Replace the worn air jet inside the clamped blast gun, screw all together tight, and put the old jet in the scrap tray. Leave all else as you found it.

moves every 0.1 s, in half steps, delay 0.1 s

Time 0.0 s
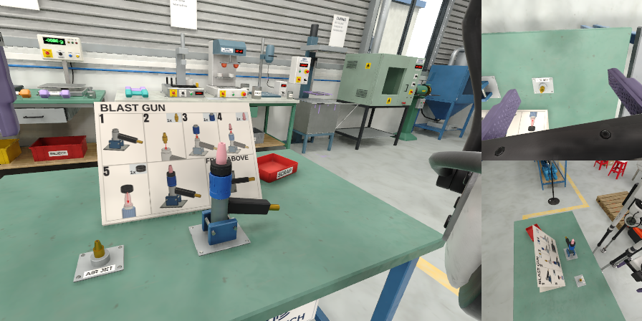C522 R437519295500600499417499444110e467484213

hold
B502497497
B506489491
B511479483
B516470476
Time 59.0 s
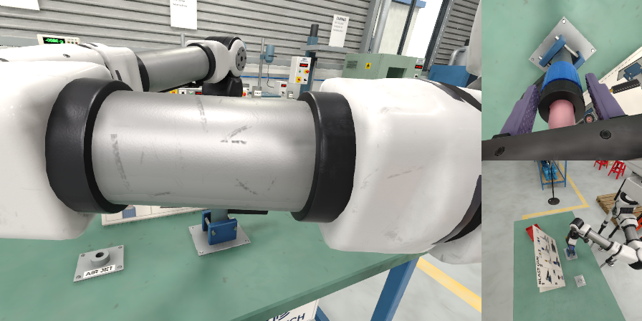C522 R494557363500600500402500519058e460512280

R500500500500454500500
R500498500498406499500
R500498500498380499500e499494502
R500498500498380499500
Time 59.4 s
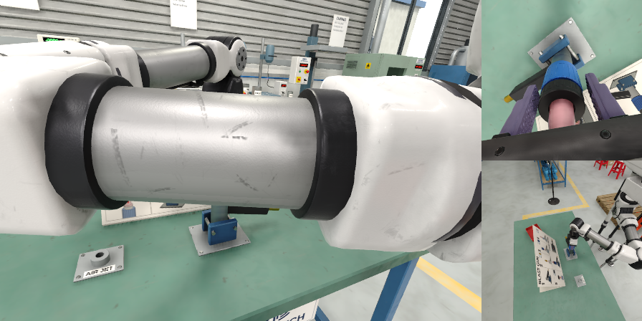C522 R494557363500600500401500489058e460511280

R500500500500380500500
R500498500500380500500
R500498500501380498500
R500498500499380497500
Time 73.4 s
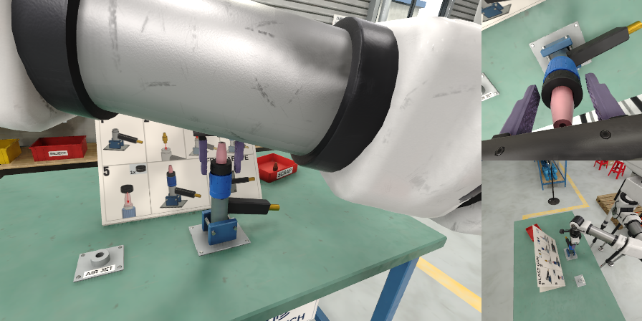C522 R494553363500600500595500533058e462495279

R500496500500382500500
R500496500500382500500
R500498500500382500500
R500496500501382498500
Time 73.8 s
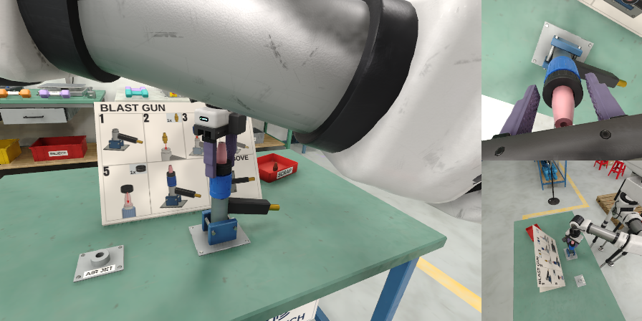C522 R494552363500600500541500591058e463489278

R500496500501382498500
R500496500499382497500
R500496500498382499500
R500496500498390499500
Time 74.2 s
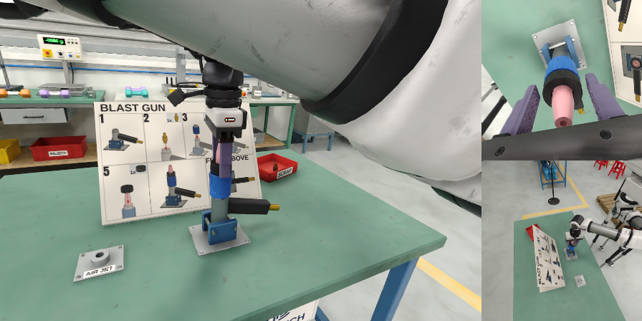C522 R494552363500600500461500592058e465482278

R500498500500428500500
R500500500501468498500e501498498
hold
R500500500500500500460
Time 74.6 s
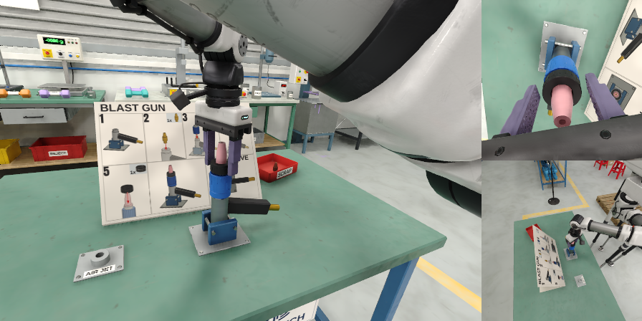C522 R494552363500600500426500567058e467476278

R500500500500502500460
R500500500500502500460
R500500500500500500500
hold
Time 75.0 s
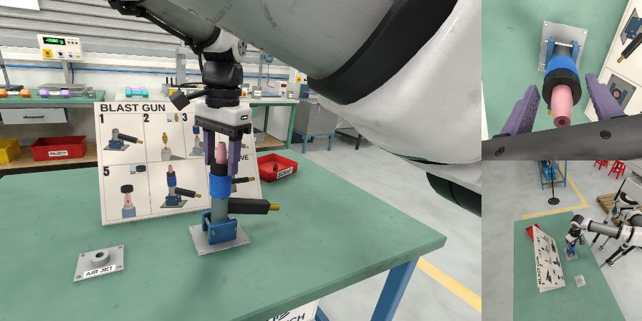C522 R494552363500600500426500568053e467477278

R500500500500500500460
R500500500500500500490
R500500500500500500490
R500500500500500500490
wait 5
R500500500500544500500
R500500500499588502500
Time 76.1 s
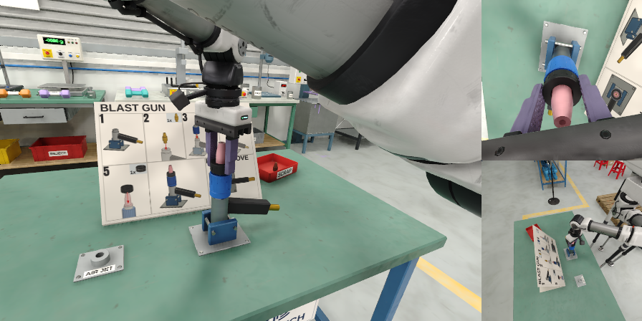C522 R494552363500600500426500568042e467477278

R500500500501612503500
R500500500501614503500e487540500
R500500500501614503500
R501500498502614501500
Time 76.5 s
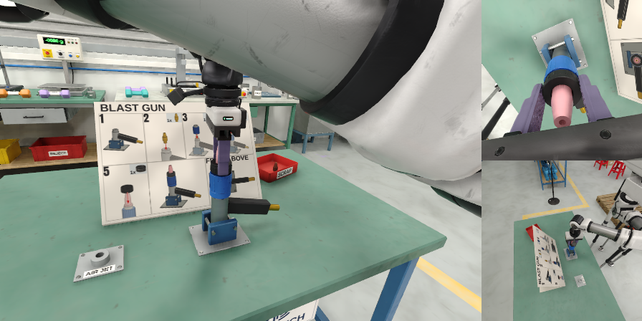C522 R494552363500600500484500599042e465483278

R501500498502614501500
R501500498502614501500
R501500498504614502500
R501500498504614502500e493536497
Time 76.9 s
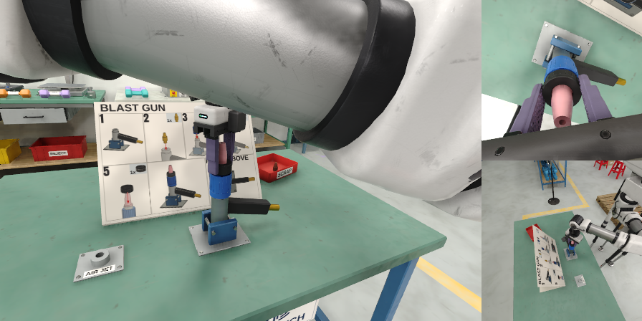C522 R494552363501600499559500581042e463490279

R501500498502614501500
R502500496502614501500
R500500496502614501500
R500500496502614501500
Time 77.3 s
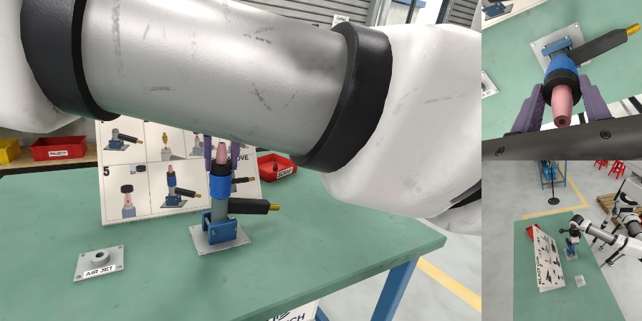C522 R494552363500600500599500515042e461496279

R500500496502614501500
R499500497502614501500
R499500497502614501500
R497502496502614501500e497530501
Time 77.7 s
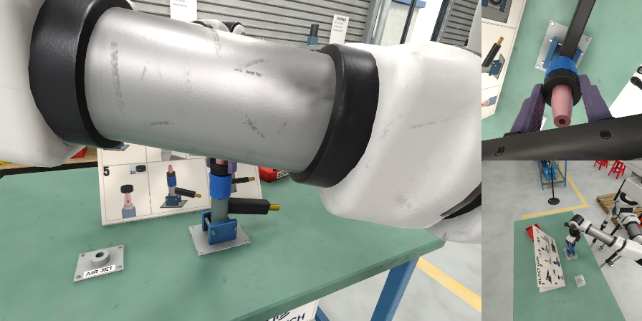C522 R494552363500600500580500441042e461500280

R497502496502614501500
R497502496502614501500
R499502497502614501500
R498502499504614502500
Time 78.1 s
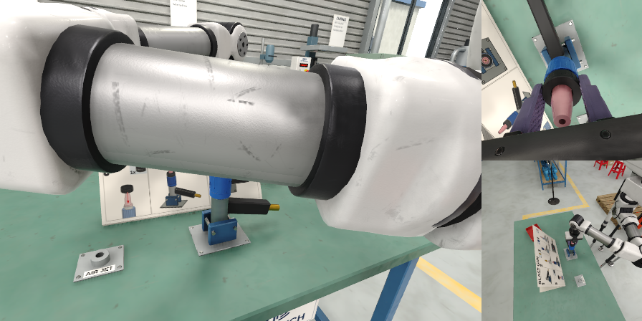C522 R494552363500600499514499401042e460505281

R498502499504614500500
R498502499504614500500e502490492
R498502499504610500500
R498502499503604499500
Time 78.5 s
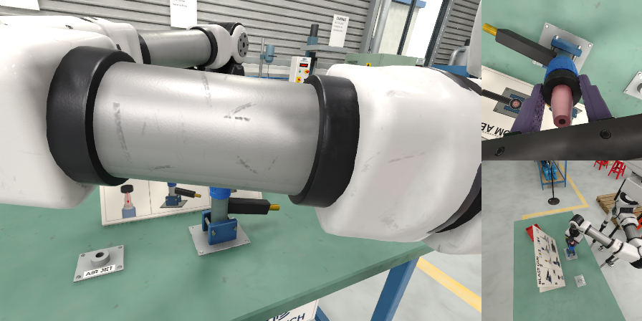C522 R494552363500600499441499419042e460507281

R498500499503598499500
R498500499502592501490
R499500497503582499490
R500500500503574499490
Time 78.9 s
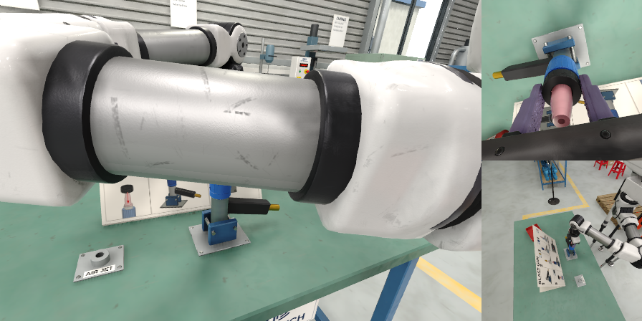C522 R494552363500600500404500471043e460507281

R500500500500564500500
R500500500500554500490
R500500500501534498490
R500500500501516498490
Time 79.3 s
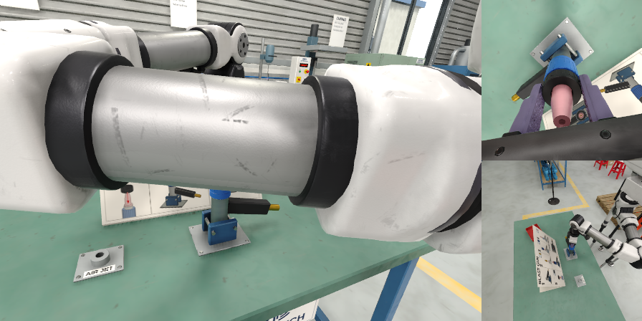C522 R494552363500600500401500512044e460509281

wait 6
R500500500500502500515
hold
hold
hold
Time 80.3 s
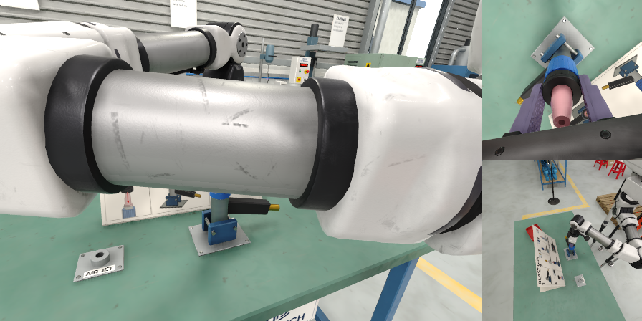C522 R494552363500600500402500518043e460509281

hold
hold
R500490500500498500540
R500470500500492500540
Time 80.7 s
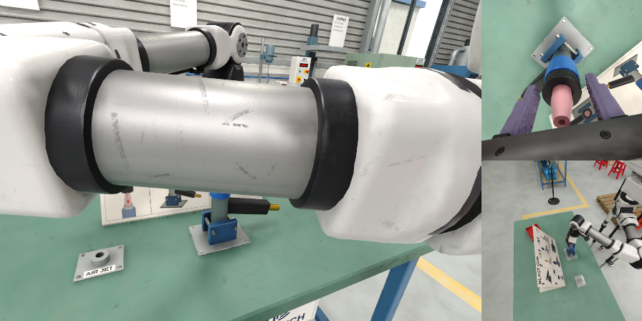C522 R494552363500600500402500519058e460509281

R500442500500484500538
R500416500500476500500e508420497
R503402493500472500500e512406488
R511400481500470500500e515418483
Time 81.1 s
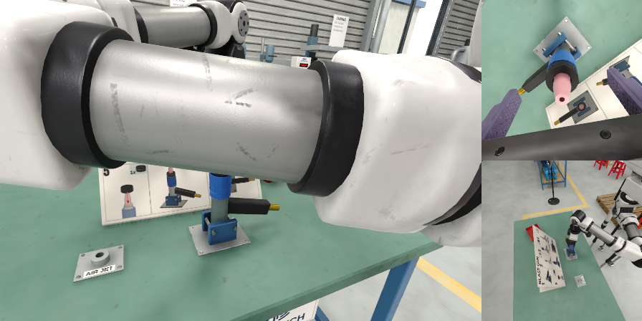C522 R494542363500600500400500509110e460501281

R526416464501472498500e513446473
R540438444501472498500
R545460437500474500500
R538474447498480499500
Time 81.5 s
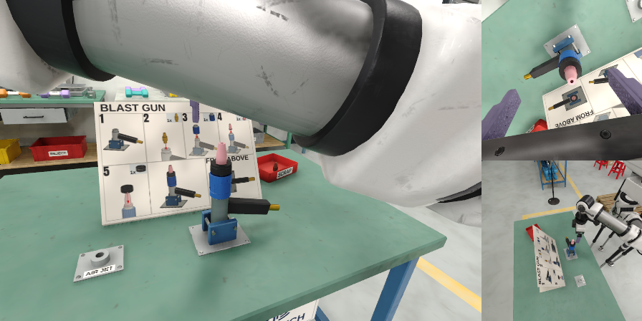C522 R499525356500600501401500489110e463488276

R523486466498488499500
R509496486
hold
hold
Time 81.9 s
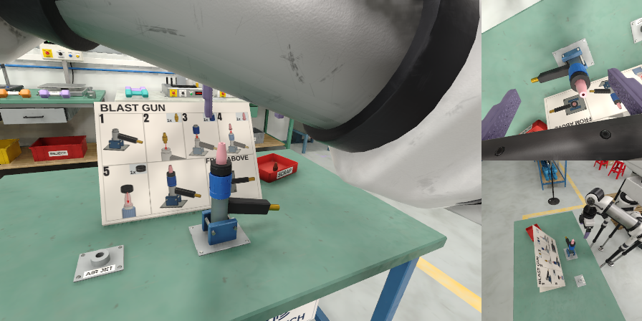C522 R504521349500600500402500479110e465485270

hold
hold
hold
hold
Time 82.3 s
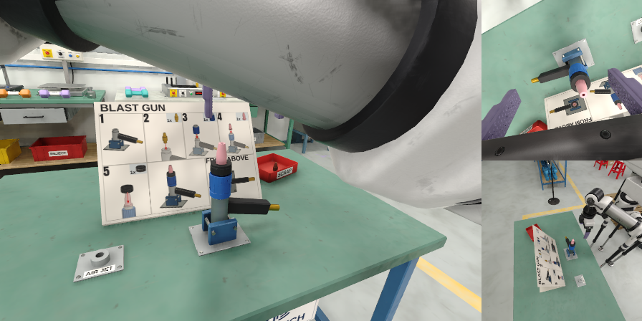C522 R504521349500600500402500479110e465485270

hold
hold
hold
hold
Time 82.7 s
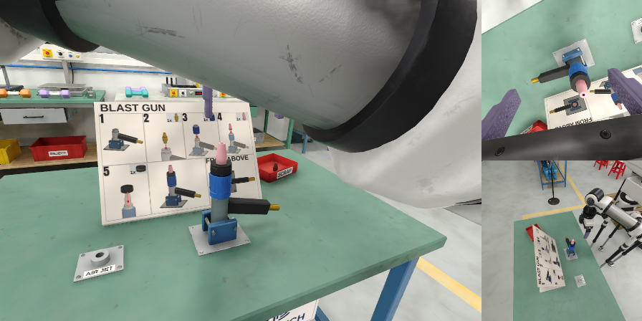C522 R504521349500600500402500479110e465485270

done
